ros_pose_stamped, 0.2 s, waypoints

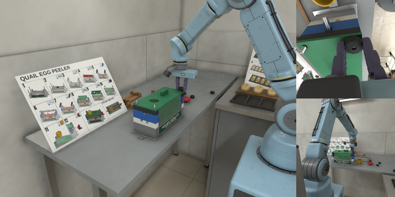R 513 -95 149, 0 -1 -100, -100 -5 0, 25. Base. Camera 109 755 474, 52 -77 -38, -83 -56 0
pose: {position: {x: 0.5131, y: -0.0946, z: 0.1491}, orientation: {x: 0.726, y: -0.688, z: 0.004, w: 0.002}}
gripper: {position: 0.0247}
base: {forward: 0.0000, left: 0.0000, turn_left: 0.000}

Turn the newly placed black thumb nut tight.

pose: {position: {x: 0.5129, y: -0.0963, z: 0.1501}, orientation: {x: 0.676, y: -0.737, z: 0.004, w: 0.002}}
gripper: {position: 0.0000}
base: {forward: 0.0009, left: 0.0000, turn_left: 0.000}
